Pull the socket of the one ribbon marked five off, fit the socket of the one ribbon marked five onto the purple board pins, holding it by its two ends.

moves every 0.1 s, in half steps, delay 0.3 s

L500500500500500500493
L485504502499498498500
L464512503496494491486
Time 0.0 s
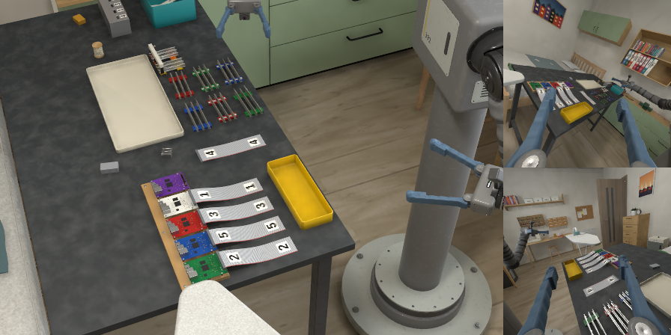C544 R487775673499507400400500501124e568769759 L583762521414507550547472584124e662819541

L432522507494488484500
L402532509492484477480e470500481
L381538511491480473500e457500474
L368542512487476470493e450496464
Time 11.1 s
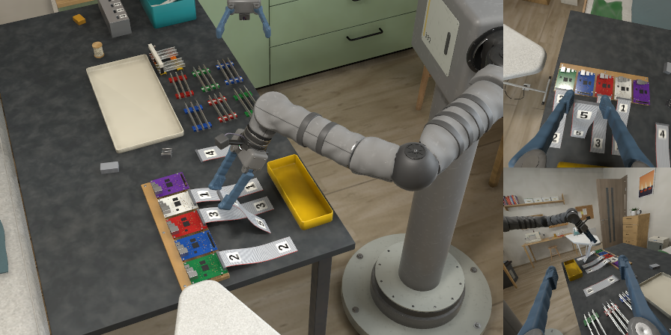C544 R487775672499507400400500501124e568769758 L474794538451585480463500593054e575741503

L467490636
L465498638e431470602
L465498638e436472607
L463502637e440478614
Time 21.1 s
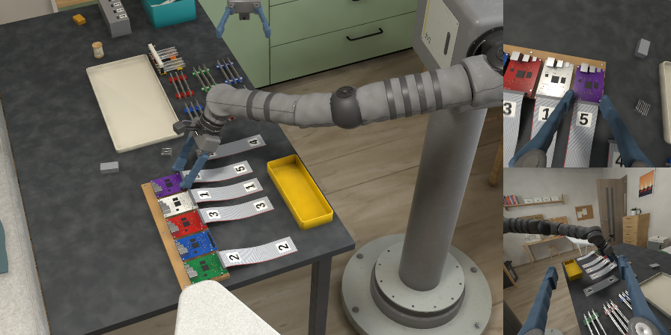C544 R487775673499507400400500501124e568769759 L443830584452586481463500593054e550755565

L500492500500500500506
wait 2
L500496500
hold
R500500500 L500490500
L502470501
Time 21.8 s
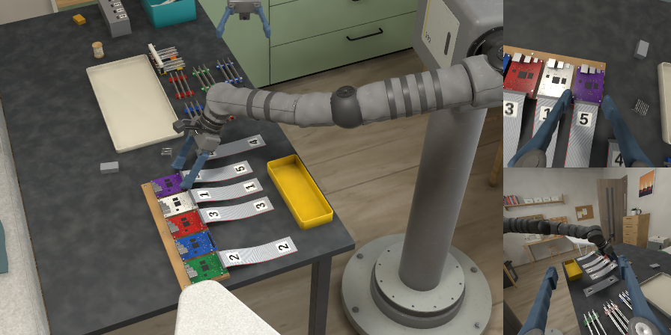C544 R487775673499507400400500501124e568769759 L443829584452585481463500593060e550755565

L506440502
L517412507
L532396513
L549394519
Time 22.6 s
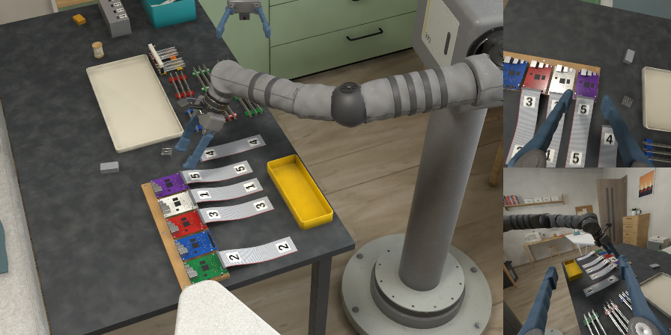C544 R487775673499507400400500501124e568769759 L448812586451585481463500593060e549745555

L514484504
hold
hold
hold
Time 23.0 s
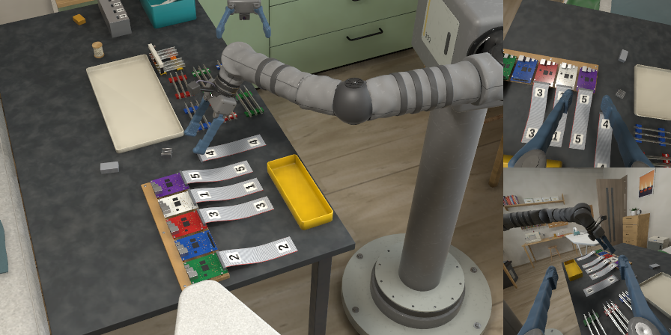C544 R487775673499507400400500501124e568769758 L455802589451585481463500593060e550737548

hold
hold
hold
hold
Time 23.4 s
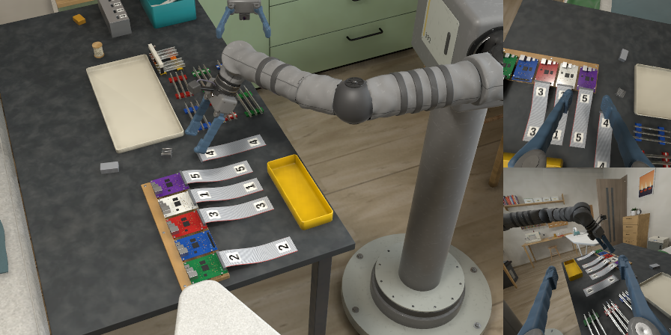C544 R487775673499507400400500501124e568769759 L455802589452586481463500593060e550736548

hold
hold
hold
hold
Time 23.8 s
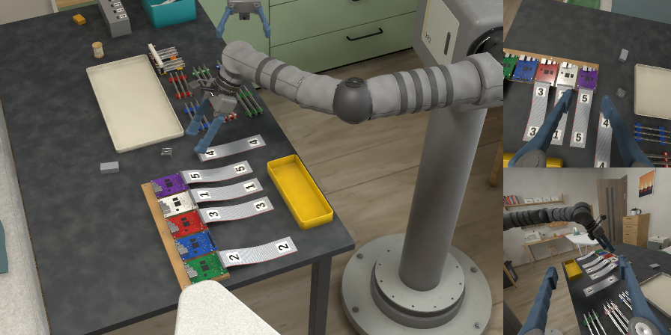C544 R487775673499507400400500501124e568769759 L455802589452586481463500593060e550736548

hold
hold
hold
hold
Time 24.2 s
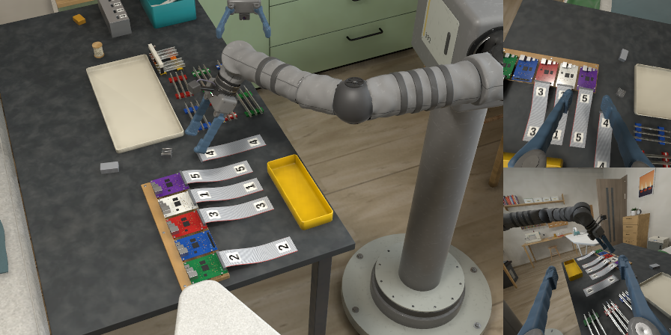C544 R487775673499507400400500501124e568769759 L455802589452586481463500593060e550736548

done
